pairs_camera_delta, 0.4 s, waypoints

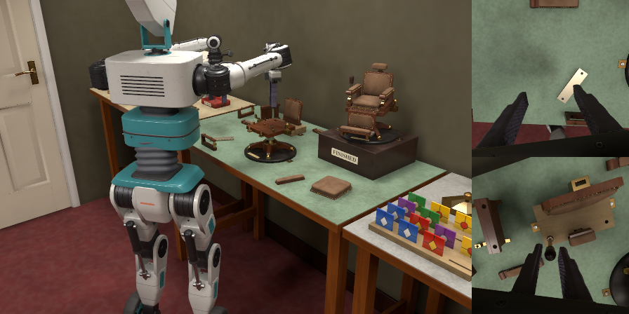R 178 -256 2148, 4 92 40, 18 38 -91, 27. L -84 -270 2071, 4 92 40, 73 25 -64, 76. Base. Camera 753, -4 -92 -40

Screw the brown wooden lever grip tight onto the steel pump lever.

R: position x=+0 y=+0 z=+0 rotation rx=-2.0 ry=-50.1 rz=-21.8 | L: position x=+0 y=+0 z=+0 | base forward=+0 left=+0 turn_left=+0.0
